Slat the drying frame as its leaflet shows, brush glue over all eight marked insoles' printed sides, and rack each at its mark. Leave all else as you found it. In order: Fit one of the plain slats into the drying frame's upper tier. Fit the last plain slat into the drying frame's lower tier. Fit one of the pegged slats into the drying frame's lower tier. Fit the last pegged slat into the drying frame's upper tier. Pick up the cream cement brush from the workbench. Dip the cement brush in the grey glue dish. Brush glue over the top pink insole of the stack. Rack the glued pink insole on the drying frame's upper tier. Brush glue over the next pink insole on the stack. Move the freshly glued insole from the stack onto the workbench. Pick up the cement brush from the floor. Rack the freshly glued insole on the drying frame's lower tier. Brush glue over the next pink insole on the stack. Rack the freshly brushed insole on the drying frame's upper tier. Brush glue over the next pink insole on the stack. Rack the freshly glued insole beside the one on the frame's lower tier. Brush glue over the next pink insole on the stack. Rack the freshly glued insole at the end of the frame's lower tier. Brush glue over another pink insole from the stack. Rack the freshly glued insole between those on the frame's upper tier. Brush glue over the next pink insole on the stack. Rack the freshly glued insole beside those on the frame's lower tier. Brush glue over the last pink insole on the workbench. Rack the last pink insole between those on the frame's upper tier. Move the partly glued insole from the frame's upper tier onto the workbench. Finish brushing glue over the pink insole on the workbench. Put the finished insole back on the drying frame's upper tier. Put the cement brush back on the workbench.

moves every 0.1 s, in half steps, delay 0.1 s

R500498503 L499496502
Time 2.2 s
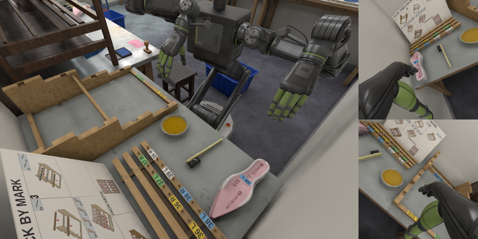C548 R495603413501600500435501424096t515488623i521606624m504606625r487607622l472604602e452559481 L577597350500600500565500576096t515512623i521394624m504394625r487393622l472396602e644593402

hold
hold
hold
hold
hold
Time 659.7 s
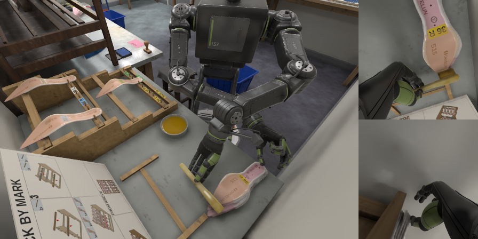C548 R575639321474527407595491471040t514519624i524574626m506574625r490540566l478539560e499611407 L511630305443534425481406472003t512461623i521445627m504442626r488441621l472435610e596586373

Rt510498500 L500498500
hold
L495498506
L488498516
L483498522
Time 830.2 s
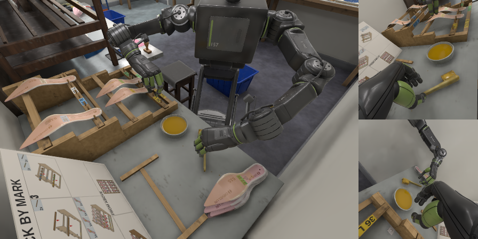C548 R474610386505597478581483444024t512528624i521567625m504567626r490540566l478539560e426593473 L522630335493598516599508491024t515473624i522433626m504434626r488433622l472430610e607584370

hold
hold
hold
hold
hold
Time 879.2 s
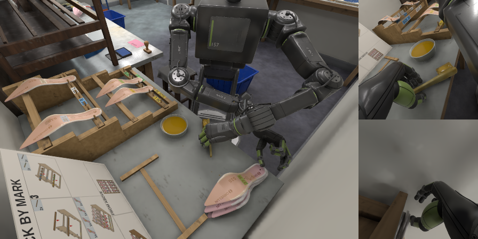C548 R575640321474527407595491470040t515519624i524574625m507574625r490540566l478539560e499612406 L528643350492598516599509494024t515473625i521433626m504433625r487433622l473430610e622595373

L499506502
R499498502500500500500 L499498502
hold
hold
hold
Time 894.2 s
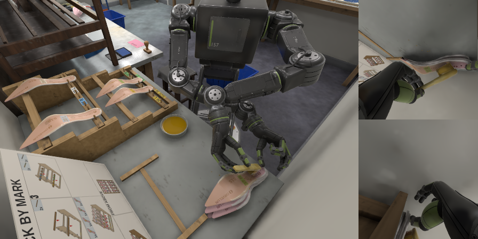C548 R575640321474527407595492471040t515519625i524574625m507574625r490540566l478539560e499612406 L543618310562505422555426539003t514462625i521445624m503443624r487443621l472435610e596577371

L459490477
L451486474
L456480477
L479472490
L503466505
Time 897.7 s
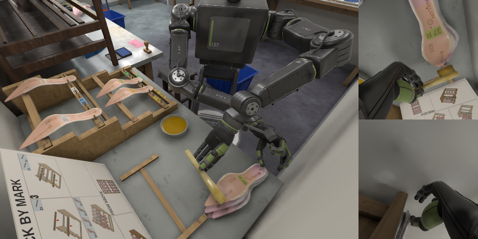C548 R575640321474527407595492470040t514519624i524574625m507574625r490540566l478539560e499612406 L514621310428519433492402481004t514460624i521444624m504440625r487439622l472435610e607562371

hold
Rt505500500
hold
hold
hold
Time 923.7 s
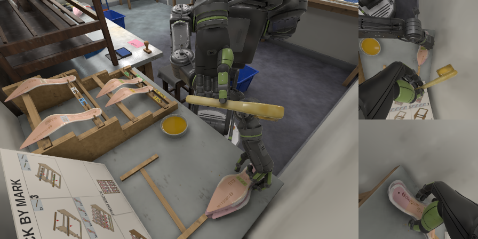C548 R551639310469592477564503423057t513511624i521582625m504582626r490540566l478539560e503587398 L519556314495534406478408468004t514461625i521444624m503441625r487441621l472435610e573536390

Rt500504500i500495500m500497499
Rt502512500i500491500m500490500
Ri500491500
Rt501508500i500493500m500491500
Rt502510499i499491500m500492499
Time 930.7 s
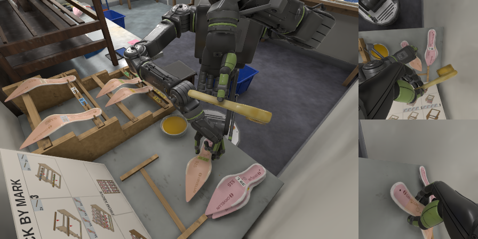C548 R517636332487591461598505479040t518518626i521573626m504573626r490540566l478539560e456590414 L521566326474537411486407465004t514461625i521444624m503441625r487441621l472435610e594551375

R477536517500488500500 L521554564514528523500
R493528505 L520552562514528523500
R502516501 L520552560513528525500
R503504503502500501500 L519550557512528523500
L518548553510530522500
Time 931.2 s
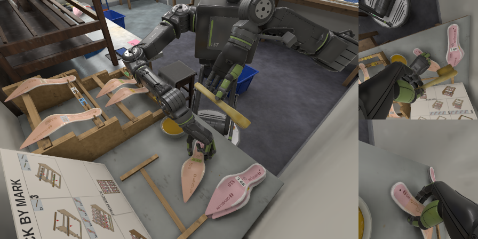C548 R514642334489591461599505484040t518518626i521573626m504573626r490540566l478539560e455594416 L525581343444538426496410457004t514461625i521444624m503441625r487441621l472435610e616567370

L516546549510530522500
L514544544508530521500
L513542540507532519500
L512542537506532521500
L512540535506532521500
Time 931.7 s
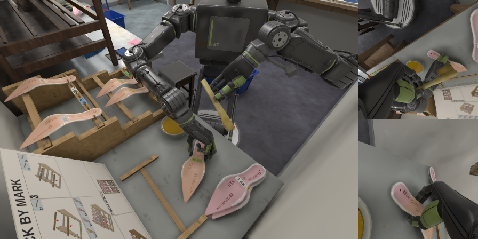C548 R515642334489591461599505484040t518518626i521573626m504573626r490540566l478539560e455594416 L527594355419529449500413451004t514461625i521444624m503441625r487441621l472435610e633585374

L512538532504532520500
L511538530504532520500
L512538529504532520500
L512536529503532521500
L510536528503532521500
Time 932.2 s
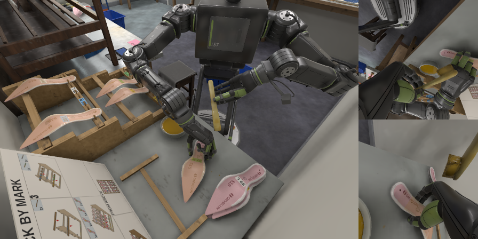C548 R515642334489591461599505484040t518518626i521573626m504573626r490540566l478539560e455594416 L530604364403513478501415447004t514461625i521444624m503440625r487441621l472435610e644599382

L508538528504534520500
R499498502 L507540525503532518500
L506542524501530520500
L501548511501522514500
L494548498500512506500
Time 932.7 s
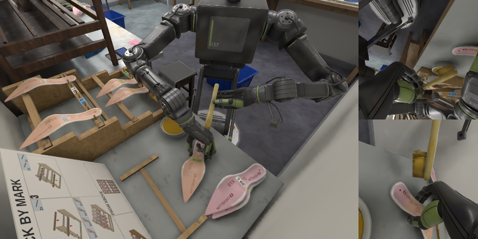C548 R515642334489591461599505484040t518518626i521573626m504573626r490540566l478539560e455594416 L532616371400497505500417445004t514461625i521444624m503440625r487441621l472435610e645611388

L492530493
hold
hold
hold
L502498501
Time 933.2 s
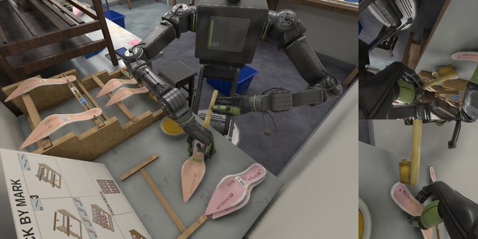C548 R515642334489591461599505484040t518518626i521573626m504573626r490540566l478539560e455594416 L531620370400497507499417445004t514461625i521444624m503440625r487441621l472435610e644613388

hold
hold
hold
hold
hold
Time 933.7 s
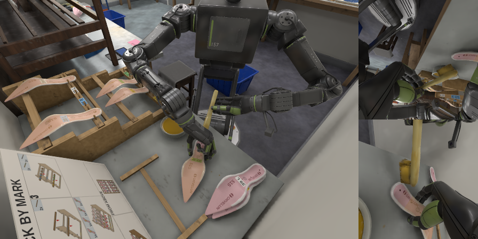C548 R514642334489591461599505484040t518518626i521573626m504573626r490540566l478539560e455594416 L531620370400497507499417445004t514461625i521444624m503440625r487441621l472435610e644613388

hold
hold
L496504486500502503500
R500500503 L495512466
L489520448502504501500
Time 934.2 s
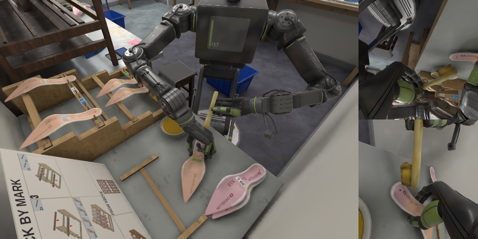C548 R515643334489591461599505484040t518518626i521573626m504573626r490540566l478539560e455594416 L530622366400496508499417444004t514461625i521444624m503440625r487441621l472435610e642613388

L487520438502504501500
L485514447
L489508464
L497514492
L505522518
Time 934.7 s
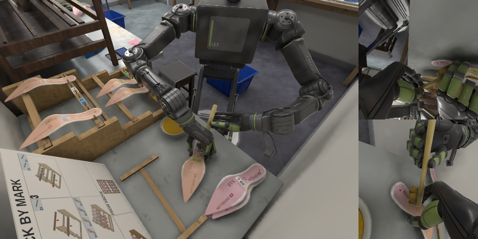C548 R515643334489591461599505484040t518518626i521573626m504573626r490540566l478539560e455594416 L528626355401495510498417444004t514461625i521444624m503440625r487440621l472435610e634614384

L513520540
L518510553m501502500
L519502557m501503500
L515498550m501505500
L504496517m501506500
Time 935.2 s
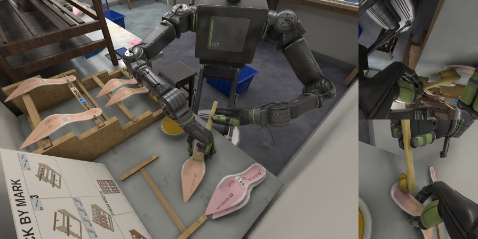C548 R515643334489591461599505484040t518518626i521573626m504573626r490540566l478539560e455594416 L532629367401495510499417444003t513461625i521445623m504441626r487439622l472435610e643617390

L493494478
L479482439m500506498
L474476424
L484492457
L499514504m499497499
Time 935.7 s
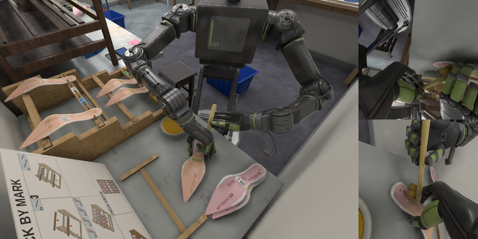C548 R514643334489591461599505484040t518518626i521573626m504573626r490540566l478539560e455594416 L528626355401495511498417444003t514462625i521445623m504443626r487441621l472435610e634614385

L513518540m498495499r500502499
L519510554m498494499
L519504557m499498499
L515498550m501502500
R500498500 L505494518i500507497m501504500r501505498
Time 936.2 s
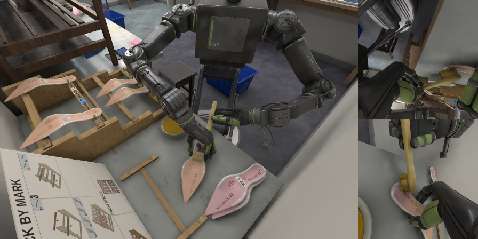C548 R515643334489591461599505484040t518518626i521573626m504573626r490540566l478539560e455594416 L532629367401495510499417444005t513462625i521445623m503438625r487439621l472435610e643617390

L492492479
L479482439
L474476424
L484492457m501501500
L497514500r500502499
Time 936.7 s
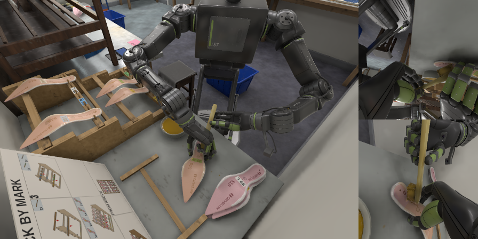C548 R514643334489591461599505484040t518518626i521573626m504573626r490540566l478539560e455594416 L528626355401495511498417444004t514462625i522445623m504441625r487441620l472435610e634614385

L505516515
Lm500502500
Lm499503499r501505499
Lm499504499
hold
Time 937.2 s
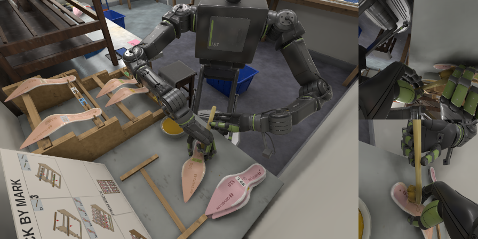C548 R515643334489591461599505484040t518518626i521573626m504573626r490540566l478539560e455594416 L528628357401495510498417444003t513462625i522445623m504441626r487440621l472435610e635615386

L504502514
L512504537
L518504555
L519498557
L511496536
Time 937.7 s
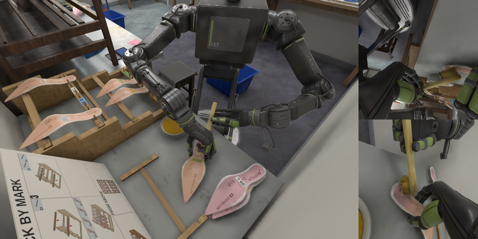C548 R515643334489591461599505484040t518518626i521573626m504573626r490540566l478539560e455594416 L532629366401495510499417444003t513462625i522446623m503442626r488440621l472435610e642617390

R500498503498500499500 L497494497
L484488457
L475476425
L477482438
L492504482m501499499r500502499
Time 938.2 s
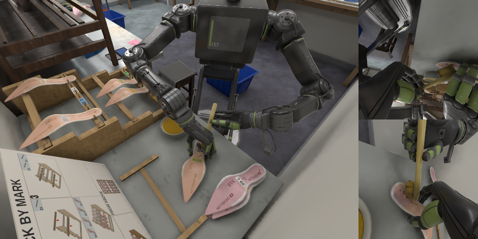C548 R515643334489591461599505484040t518518626i521573626m504573626r490540566l478539560e455594416 L528626355401495510498417444003t514462625i522445623m503442626r488442621l472435610e634614385

L506518524m502499499
R500498503 L517516547m502499499
L521506555m502500499r501504499
L518500555m500501499r501505499
L509496535m499502500
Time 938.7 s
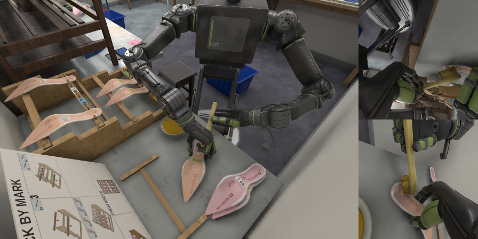C548 R515643334489591460599505484040t518518626i521573626m504573626r490540566l478539560e455594416 L532629366401495510499417444004t514462625i522445623m506441625r488440621l472435610e642617390

L498494499
L486488458
L474476427
L476482436
L493506481m499500500
